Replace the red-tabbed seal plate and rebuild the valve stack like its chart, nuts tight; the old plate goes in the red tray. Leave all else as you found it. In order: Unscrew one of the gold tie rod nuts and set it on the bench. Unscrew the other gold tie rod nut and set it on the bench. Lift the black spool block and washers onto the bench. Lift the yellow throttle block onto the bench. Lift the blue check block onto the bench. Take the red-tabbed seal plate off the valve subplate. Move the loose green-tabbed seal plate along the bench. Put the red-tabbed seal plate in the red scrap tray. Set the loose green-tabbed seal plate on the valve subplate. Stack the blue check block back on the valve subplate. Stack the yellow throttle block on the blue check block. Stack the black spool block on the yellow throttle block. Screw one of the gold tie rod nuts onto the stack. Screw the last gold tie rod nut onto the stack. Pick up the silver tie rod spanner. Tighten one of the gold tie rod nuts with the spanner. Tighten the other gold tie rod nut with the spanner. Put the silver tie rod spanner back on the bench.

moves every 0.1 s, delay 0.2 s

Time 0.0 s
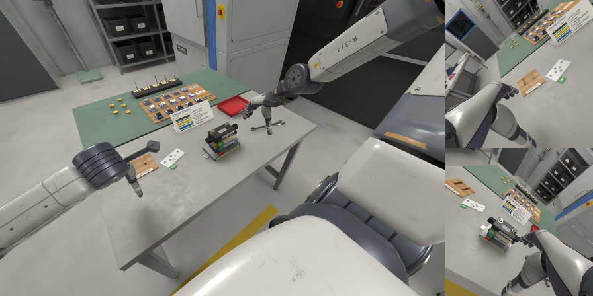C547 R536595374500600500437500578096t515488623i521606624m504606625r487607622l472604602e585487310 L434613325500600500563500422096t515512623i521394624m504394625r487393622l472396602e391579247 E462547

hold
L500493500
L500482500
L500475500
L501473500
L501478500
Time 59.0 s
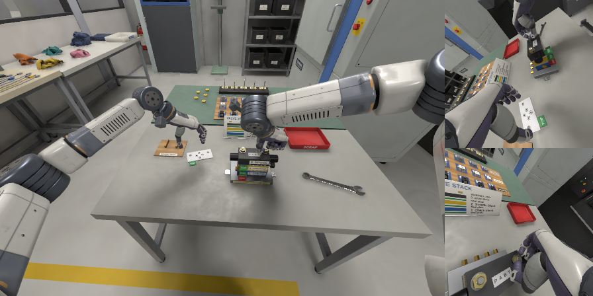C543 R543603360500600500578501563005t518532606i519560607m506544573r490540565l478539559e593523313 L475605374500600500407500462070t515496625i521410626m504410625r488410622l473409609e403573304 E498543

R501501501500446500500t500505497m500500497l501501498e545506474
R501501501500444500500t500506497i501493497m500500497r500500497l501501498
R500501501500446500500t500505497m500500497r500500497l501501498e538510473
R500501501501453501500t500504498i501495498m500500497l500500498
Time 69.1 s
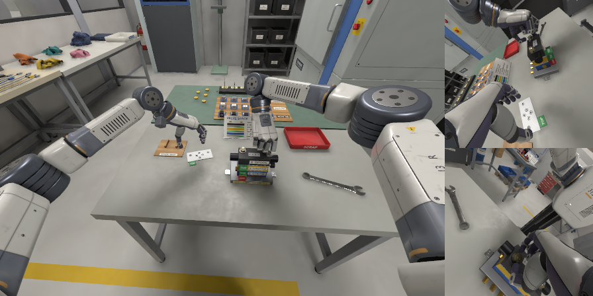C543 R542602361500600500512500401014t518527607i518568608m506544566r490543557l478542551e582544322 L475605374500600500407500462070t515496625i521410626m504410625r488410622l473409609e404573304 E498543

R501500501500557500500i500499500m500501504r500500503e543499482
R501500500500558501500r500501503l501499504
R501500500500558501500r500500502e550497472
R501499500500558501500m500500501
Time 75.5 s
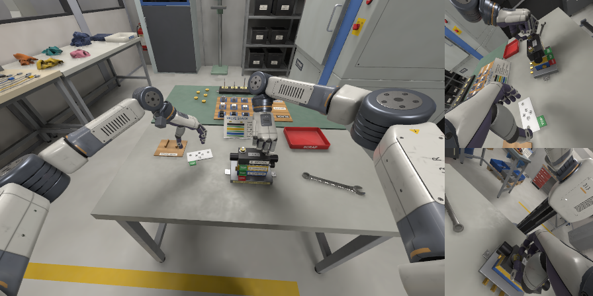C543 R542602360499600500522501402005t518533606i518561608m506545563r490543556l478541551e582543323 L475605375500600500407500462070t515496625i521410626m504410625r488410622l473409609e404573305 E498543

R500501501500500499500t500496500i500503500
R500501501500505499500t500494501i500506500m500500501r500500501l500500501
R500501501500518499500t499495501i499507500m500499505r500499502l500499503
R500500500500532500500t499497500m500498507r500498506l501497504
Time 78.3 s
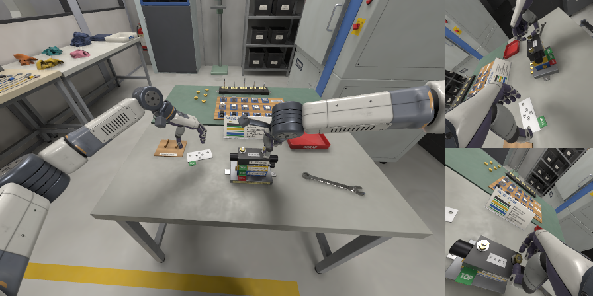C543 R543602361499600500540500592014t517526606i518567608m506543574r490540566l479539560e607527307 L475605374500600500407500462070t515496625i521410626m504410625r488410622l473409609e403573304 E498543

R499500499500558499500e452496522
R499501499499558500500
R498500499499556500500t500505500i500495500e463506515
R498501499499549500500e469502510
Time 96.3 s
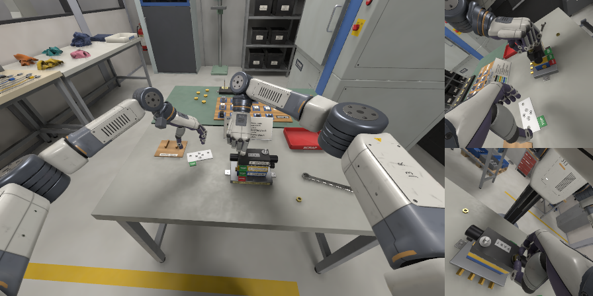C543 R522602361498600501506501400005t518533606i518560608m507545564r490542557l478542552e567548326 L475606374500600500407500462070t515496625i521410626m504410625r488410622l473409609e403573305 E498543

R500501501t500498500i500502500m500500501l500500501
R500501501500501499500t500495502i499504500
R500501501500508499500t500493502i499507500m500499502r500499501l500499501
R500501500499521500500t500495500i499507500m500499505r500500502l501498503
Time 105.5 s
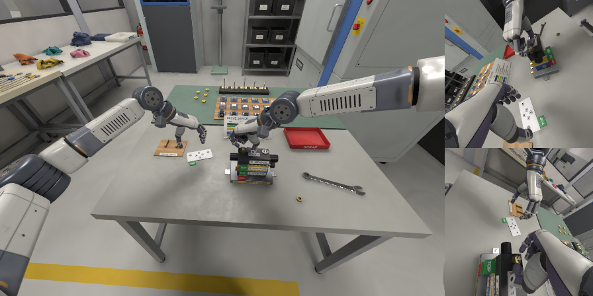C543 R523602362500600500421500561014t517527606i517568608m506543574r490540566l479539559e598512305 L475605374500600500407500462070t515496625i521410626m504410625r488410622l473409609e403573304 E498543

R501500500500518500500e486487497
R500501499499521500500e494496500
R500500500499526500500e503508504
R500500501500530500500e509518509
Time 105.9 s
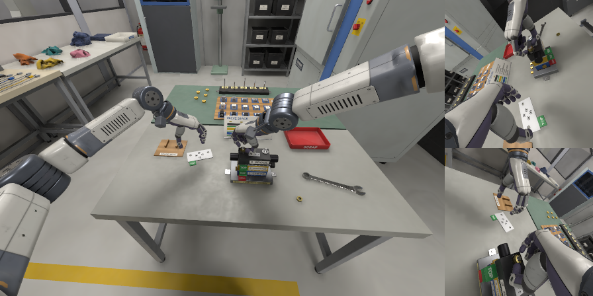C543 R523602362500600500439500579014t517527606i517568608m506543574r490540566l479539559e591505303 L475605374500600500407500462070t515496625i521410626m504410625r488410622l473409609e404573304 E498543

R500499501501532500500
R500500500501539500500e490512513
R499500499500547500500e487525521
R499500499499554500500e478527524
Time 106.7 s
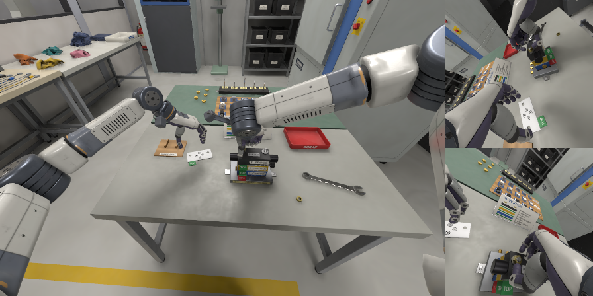C543 R523602361499600500554501584014t517527606i517568608m506543574r490540566l479539559e579518316 L475605374500600500407500462070t515496625i521410626m504410625r488410622l473409609e403573304 E498543

R499501499499558500500t500501501i500498500
R500502499499553500500t500505501i500495500e470517509
R499501499500546499500t500505500i500495500
R498499499500532499500i501495500
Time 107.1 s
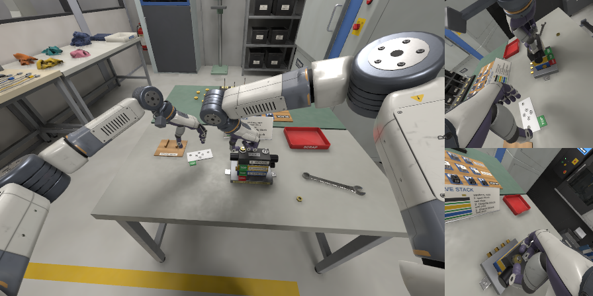C543 R523602361499600500599501515013t517527606i517567608m506543574r490540566l479539559e565527321 L475605374500600500407500462070t515496625i521410626m504410625r488410622l473409609e404573304 E498543

R499500500i500496500
Rt500501500
R500501500500500500500t500497500i500499499
Rt501500499i501496498m500500499r500500499l500500499
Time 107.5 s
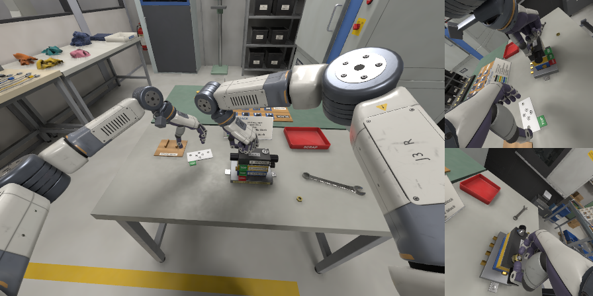C543 R523602361500600500598500478006t517532606i518562608m506543574r490540566l479539559e561529322 L475605374500600500407500462070t515496625i521410626m504410625r488410622l473409609e404573304 E498543

Rm500500498r500500498l500500498
R500500501500489501500t501503499i501495498m500500497r500500497
R501500501500473501500l501501498e509487496
R500500501500458500500r500501498
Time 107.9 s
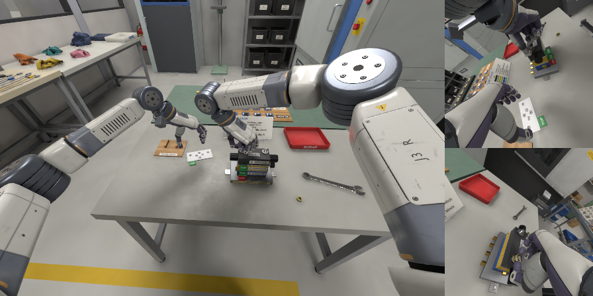C543 R523602361500600500597500477006t518531606i518561608m506543573r490540565l478539559e561530322 L475605374500600500407500462070t515496625i521410626m504410625r488410622l473409609e404573304 E498543

R500500501500448500500t500503499i501495498m500500499
R501500501500444500500t500504498i501494498m500500498r500501498l500500499e533483490
R501500501500443500500t500504498i501493498l500500498
R501501501500443500500t500505497i501493497m500500497r500500498e544491487
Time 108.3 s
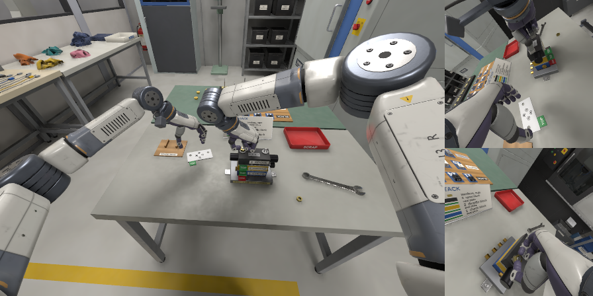C543 R523602361500600500591501541004t518532606i518560608m506543571r490541562l479540557e572522319 L475605374500600500407500462070t515496625i521410626m504410625r488410622l473409609e404573304 E498543

R501501501500442501500t500506497i501492497r500501498l500501498
R500501501500443501500t500507496i501492496m500500497r500500497l500501498e550502483
R500501501500443500500t500506497i501493497m500500497l500501498
R500501501500447500500t500505497i501494497r499501497l500501498e541509483
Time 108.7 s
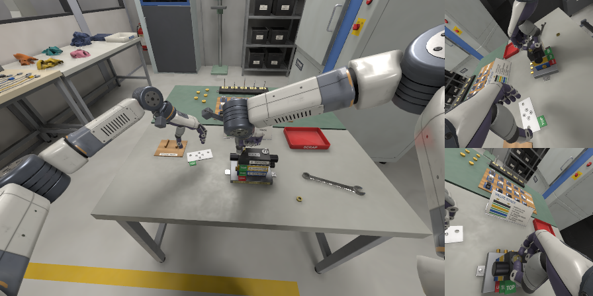C543 R523602362499600500530500595004t518532607i518560608m506543567r490542560l479541554e591520313 L475605374500600500407500462070t515496625i521410626m504410625r488410622l473409609e404574304 E498543

R500501501500454500500t500504497m500501498l500501498e530506486
R500501501500459500500t500503498i501495498m500501498e519501489
R500501501500463501500
R500501502500466501500
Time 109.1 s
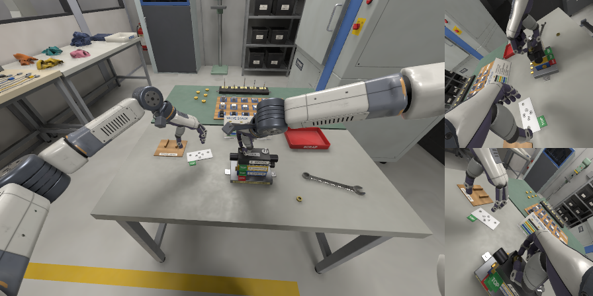C543 R523602362500600500458500591005t518532607i518560608m506544564r490542557l478542552e604522307 L475605374500600500407500462070t515496625i521410626m504410625r488410622l473409609e403573304 E498543

R500501502500468500500e516533502
R499501502500467500500m500500501e517549505
R499501501500464500500i500496499l501499501e510556508
R500502501500461500500t499503498r500500501e502551509
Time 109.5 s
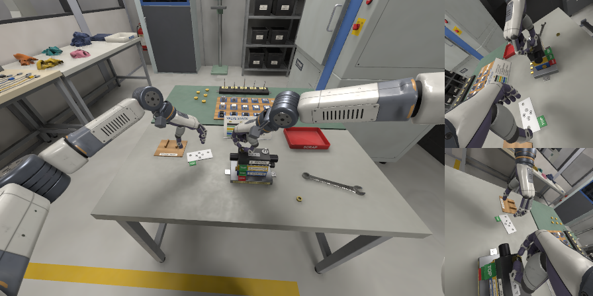C543 R523602362500600500420500560005t519532607i518559608m506544563r490542557l478542551e611534307 L475605374500600500407500462070t515496625i521410626m504410625r488410622l473409609e404573304 E498543

R500502501499459500500t499502498i501497499m500500501
R500502501499453500500i500498499m500500502r500500502l500499501
R499502501499446500500t498502498l500499501
R499502501499443500500m500500502r500499502l500499502e455513526
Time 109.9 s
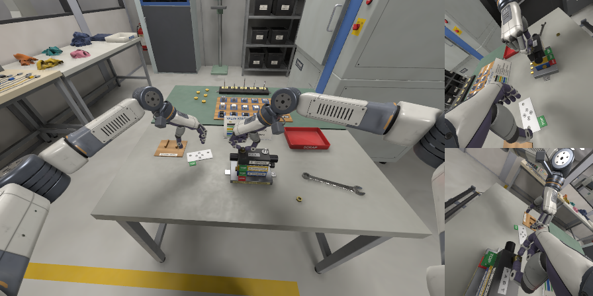C543 R523602362500600500400500507005t519532607i518559608m506544565r490542558l479541552e607551312 L475606374500600500407500462070t515496625i521410626m504410625r488410622l473409609e404574304 E498543

R499501500499442500500t499503498i501496499
R499501500500441500500t499504497i501495498m500500499r500500499l501501500e443501523
R499501499500441499500t499505497i501494498m500500498r500501498l501501498
R500501499500442499500m500500497e444496514
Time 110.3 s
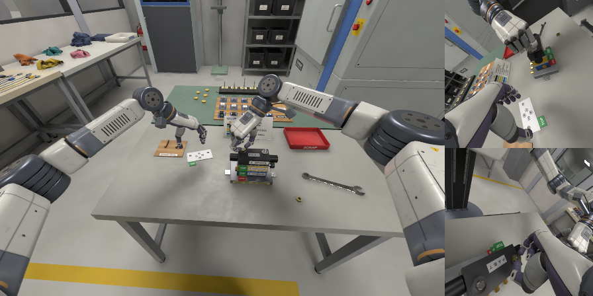C543 R522602362499600500428500431005t518532606i518560608m506544567r490541560l478540554e587554322 L475606374500600500407500462070t515496625i521410626m504410625r488410622l473409609e404574304 E498543

R500501499499443499500m500501498r500501498l500501498e448486509
R500501500499449498500r500501498e458477503
R500501500500459498500t500503498i501495499e469476501
R500501500500477499500t500501500i500498500m500499500r500500501l500499500
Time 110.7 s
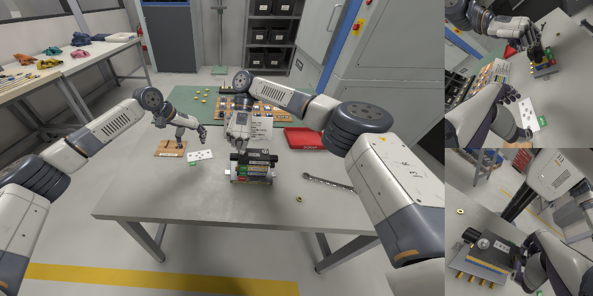C543 R522602361498600500492500400005t518532606i518560608m506545564r490542558l479541552e571551325 L475605374500600500407500462070t515496625i521410626m504410625r488410622l473409609e404573304 E498543

Rt500498500i500501500m500499501l500499501
R500502501500500499500t500496500i500504499r500499501
R500501501500506499500t500494500i499507500r500499501l501500501
R500500501500518499500i499507500m500499505r500500502l501499504e506500500
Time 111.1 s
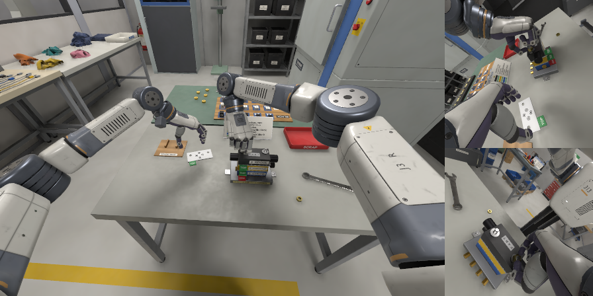C543 R522602361499600500529500404006t518532606i518561608m506544564r490543558l478541552e564545325 L475605374500600500407500462070t515496625i521410626m504410625r488410622l473409609e403573304 E498543

R501500501500532499500t499497500i499504500m500500506r500500502
R501500501500545500500m500500506r500497504l500499502e530502498
R501500501500553500500m500500505r500497504l500500502
R501499501500557500500m500500504r500498504e551497490
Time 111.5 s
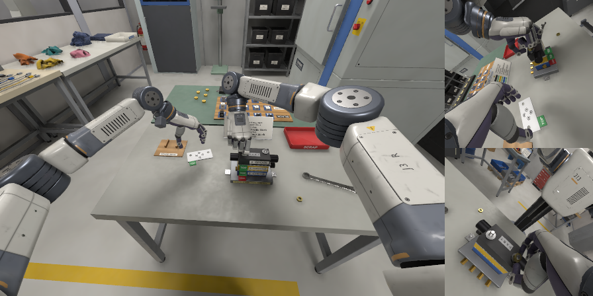C543 R522602361500600500496500400015t518526606i517568607m506544569r490542560l479540555e571546325 L475605374500600500407500462070t515496625i521410626m504410625r488410622l473409609e404573304 E498543

R501500500500558501500
R501499500500559501500r500500502l500500502e556489480
R501499500500558501500
R501499500500558500500r500501501e544478474
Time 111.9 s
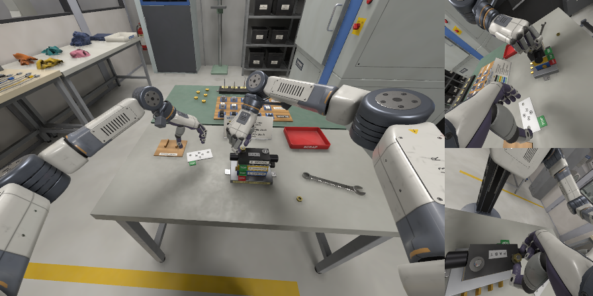C543 R522602362500600500424500435015t517526606i517568607m506544574r490539564l478540557e593544319 L475605374500600500407500462070t515496625i521410626m504410625r488410622l473409609e404573304 E498543

R501500500500556500500r500501501l501500501
R501500499500549501500e520467479
R500500499501543501500
R500500499501537500500l500499501
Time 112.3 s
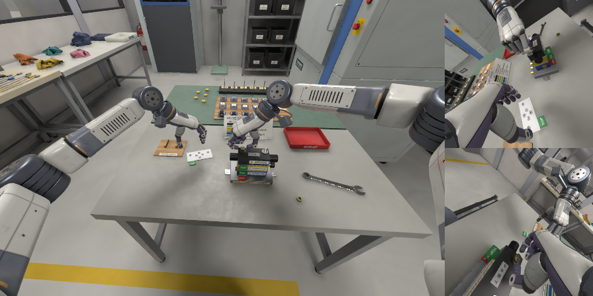C543 R523602362501600499401501512015t517526606i517568607m506544574r490540566l479540559e606533310 L475605374500600500407500462070t515496625i521410626m504410625r488410622l473409609e403573304 E498543

R500499499500529500500e480453490
R500499500500522500500
R500500501500519500500
R501500500500518500500e473469494
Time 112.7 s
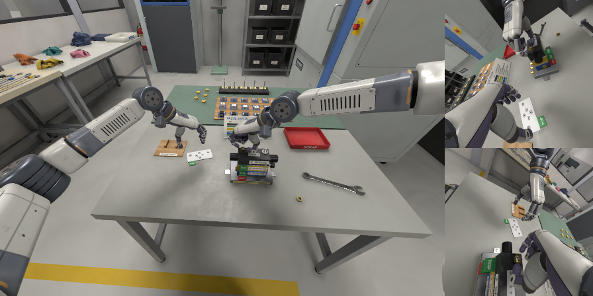C543 R523602362500600500418500557015t517526606i517568607m506544574r490540566l479539560e600514305 L475605374500600500407500462070t515496625i521410626m504410625r488410622l473409609e404573304 E498543

R501500499500518500500e483481496
R500500499500519500500e489490498
R500501500499522500500e496499501
R500500500500527500500e507511505
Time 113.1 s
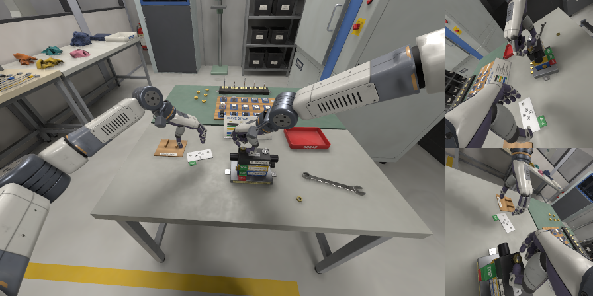C543 R523602362500600500436500577015t517526606i517568607m506544574r490540566l479539560e592505303 L475605374500600500407500462070t515496625i521410626m504410625r488410622l473409609e404573304 E498543

R500500501501531500500e509518509
R500499501501534500500
R500500500500541500500e488514515
R499500499500549500500e486527523
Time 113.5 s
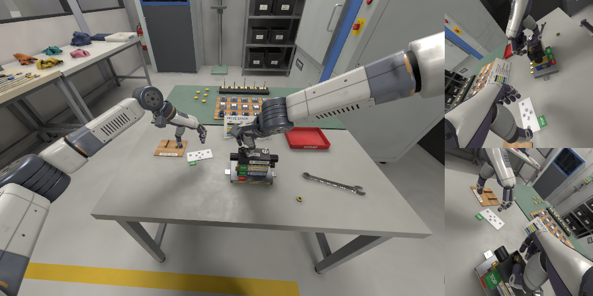C543 R523602362500600500465500594015t517526606i517568607m506544574r490540566l479539560e593509305 L475605374500600500407500462070t515496625i521410626m504410625r488410622l473409609e404573304 E498543

R500501499499555500500
R500501499499558500500
R499500498499558499500
R498500498499558499500e460520517
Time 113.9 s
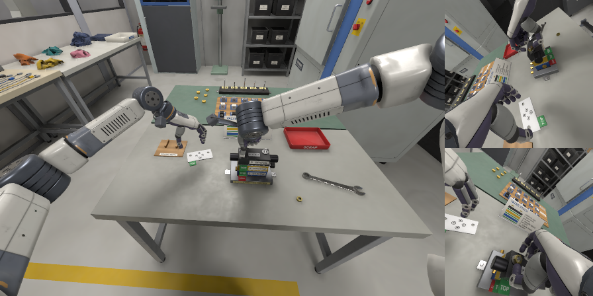C543 R523602362499600500541501591015t517526606i517568607m506544574r490540566l479539560e581517315 L474606374500600500407500462070t515496625i521410626m504410625r488410622l473409609e403573304 E498543

R498501499499558499500
R499502499499557500500t500505500i500496500
R499501499500552500500e471514507
R499500499500543499500i500495500
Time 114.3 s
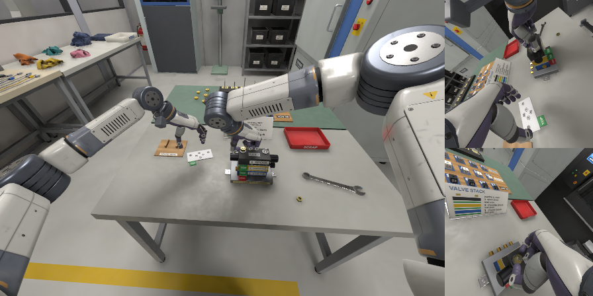C543 R523602361499600500596501529015t517526606i517568607m506544574r490540566l479539560e566526321 L475605374500600500407500462070t515496625i521410626m504410625r488410622l473409609e404573304 E498543

R499499500500526499500i500495500
R500500500499509500500
Rt500501500i500497500
Rt500502500i500501500
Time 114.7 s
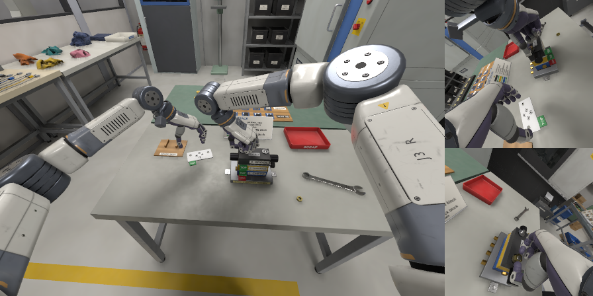C543 R523602361500600500598500478007t517531606i518562608m506544574r490540566l479539560e561529322 L475605374500600500407500462070t515496625i521410626m504410625r488410622l473409609e404573304 E498543

Rt500501500i500499500
R499500500500498500500t501504498i501494497m500500499r500500499l500501499
R500501500501485500500t501510495i502488494m500500497r500500497l501500497
R501500501501469501500t502512493i503486492
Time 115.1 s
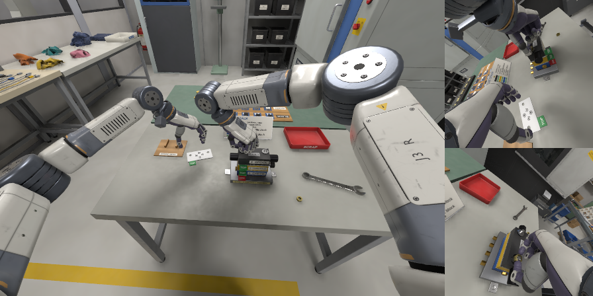C543 R523602361500600499598500478005t517532606i518562608m506544574r490540566l479539560e561529322 L475605374500600500407500462070t515496625i521410626m504410625r488410622l473409609e404573304 E498543

R501500501500455501500t501511494i502487493m500500497r500500497l501500497e520482493
R501500501500447500500i502487494m500500497r500500497l501500497
R501500501500444500500t501511495i502488495m500500497
R501500502500443500500t501510495i502489495m500500497r500500497l500500498e540488488
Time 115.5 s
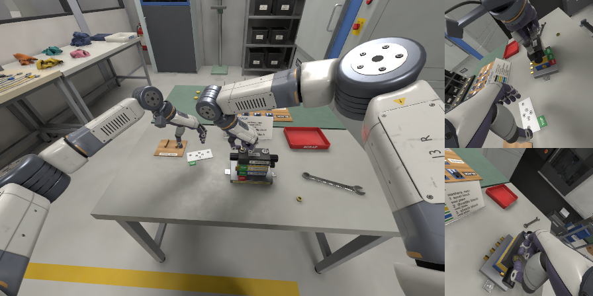C543 R523602361499600500598501518005t517533606i518561607m507544571r490540563l479539557e566525321 L475605374500600500407500462070t515496625i521410626m504410625r488410622l473409609e403573304 E498543

R501501502500442500500t501508496i502490496m500500497r500500497l500500498
R501501502500443500500t502507496i502492496m500500497l500500498e548498485
R500501502500443500500t501506497i501493497m500500497r500501498l500501498
R500501502500443500500t501505497i501494497m500500497e547507482
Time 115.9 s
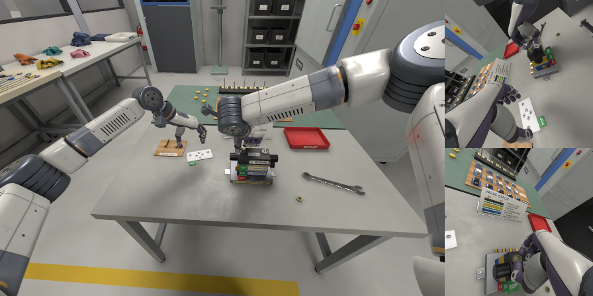C543 R523602362499600500544501590005t517532607i518560608m507544566r491540559l479539554e587520314 L475605374500600500407500462070t515496625i521410626m504410625r488410622l473409609e404573304 E498543

R500501502500449500500t501504498i501495498m500501498r499501498
R500501501500456500500i501496498r499501499l500501499e526504486
R499501501500460501500t500503498e516501490
R499501501500464501500m500500501r500502500l500501500
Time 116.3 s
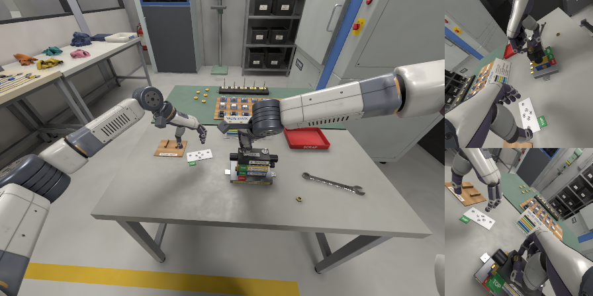C543 R523602362500600500468500595005t518532607i519560608m507544563r490541557l479540552e603522308 L475605374500600500407500462070t515496625i521410626m504410625r488410622l473409609e403574304 E498543

R499501501500466501500e514519499
R499501501500468500500e517538503
R499501501500466500500e516552506
R499501501500463500500e509557508
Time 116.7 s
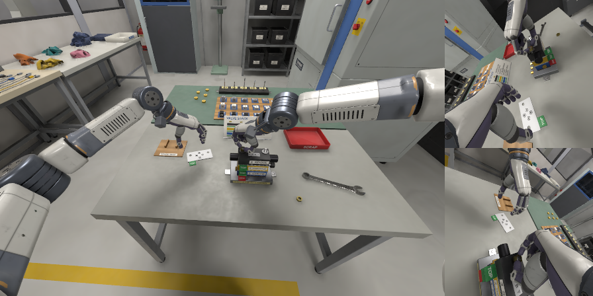C543 R523602362500600500429500570005t518532607i518560608m507545564r490542557l478541552e608525306 L475605374500600500407500462070t515496625i521410626m504410625r488410622l473409609e404573304 E498543

R499501501500461500500
R499501501500456500500
R499501501500450500500
R499501500500446500500
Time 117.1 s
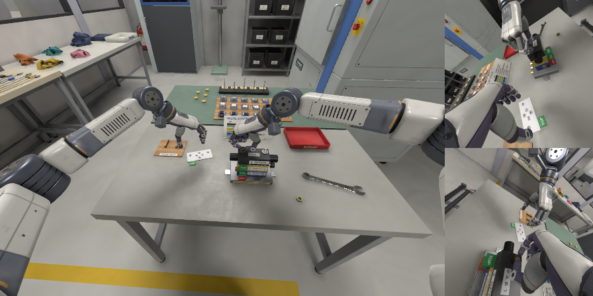C543 R523602362500600500402500518005t518532607i518560608m507545564r490543557l478541552e609548311 L475605374500600500407500462070t515496625i521410626m504410625r488410622l473409609e403573304 E498543

R499501500499443500500
R499501500499442499500t499504498m500500499r500500499e446505525
R499501500500441499500l500500499
R499501499500441499500t499504498i500495498e442496516
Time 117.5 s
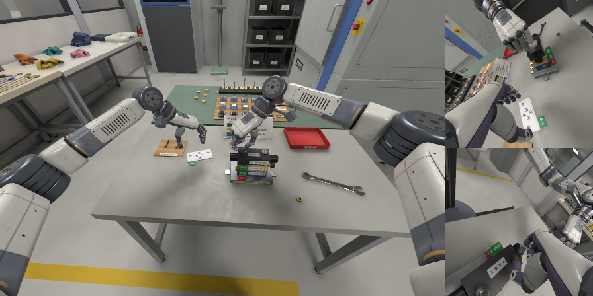C543 R522602362499600500418499443005t518532606i518560608m507545564r490543557l478541552e591554320 L475605374500600500407500462070t515496625i521410626m504410625r488410622l473409609e403573304 E498543

R499501499500441499500i501494498e446491511
R500501499500444499500e452484508
R500501500500452498500t500505497l500501500e461475503
R500501500499465498500t500503499i500497499e472477500
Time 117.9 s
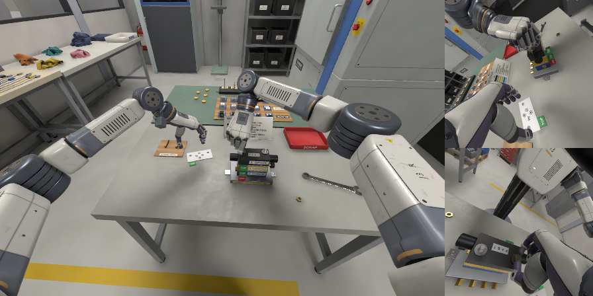C543 R522602361498600501488500401005t518532606i518560608m507545563r490543556l478541551e570551325 L475606374500600500407500462070t515496625i521410626m504410625r488410622l473409609e403574304 E498543

R500501501500482498500t500501500i500499500l500499500
Rt500498500i499502500l500499500
R500501501500501499500t500495501i500504500
R500501501500509499500t500493501i499507500m500499502r500499502l501500501
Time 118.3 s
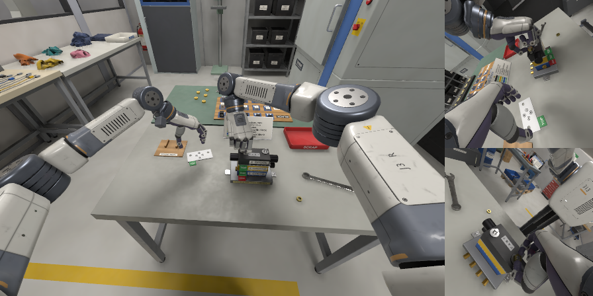C543 R522602361499600500528500404005t518533606i518561608m507545563r490543556l478542551e564545325 L475605374500600500407500462070t515496625i521410626m504410625r488410622l473409609e404573304 E498543

R500501500500522499500t499495500i499507500m500499506l501500503
R501500500500536499500i499504500m500498507r500498506l501499503e521503499
R501500501500548500500i500501500m500499507r500499504l501498505
R501499502500555500500i500499500m500500505l500499504e545498493
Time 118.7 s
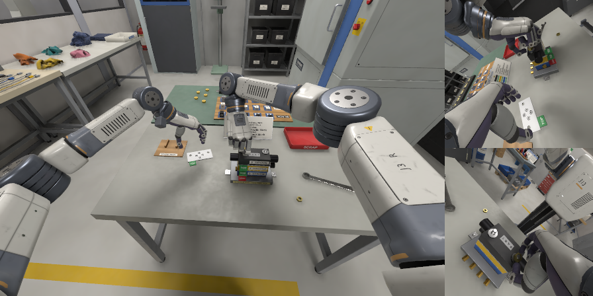C543 R522602361500600500514500401014t518527607i517567608m507544565r490542558l478541552e566545325 L475606374500600500407500462070t515496625i521410626m504410625r488410622l473409609e404573304 E498543

R501499501500558500500m500501504r500500502l500500503
R501499500500558500500r500500502l500500503e556492483
R501500500500558501500r500500502
R501499500500558501500r500500502e550483475
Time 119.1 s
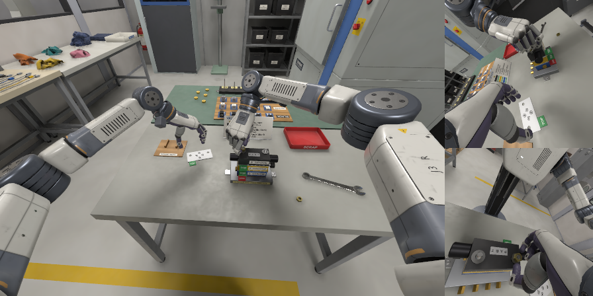C543 R522602362501600500434501425015t517526606i517568608m507543573r490541562l478540557e588544321 L475606374500600500407500462070t515496625i521410626m504410625r488410622l473409609e403573304 E498543

R501499500500558501500r500500502
R501499500500555501500e530471476
R501500499501547501500
R501500499501541500500r500500501e499455485
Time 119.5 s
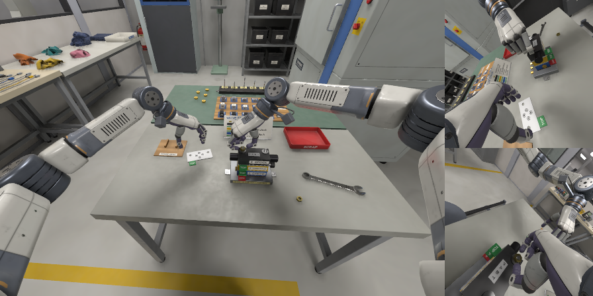C543 R522602362500600499400500499015t517526606i517568608m507544574r490541565l478539559e606536311 L475605374500600500407500462070t515496625i521410626m504410625r488410622l473409609e403573304 E498543

R500500499500535500500
R499499500500527500500
R500500500500521500500
R501500500500519500500
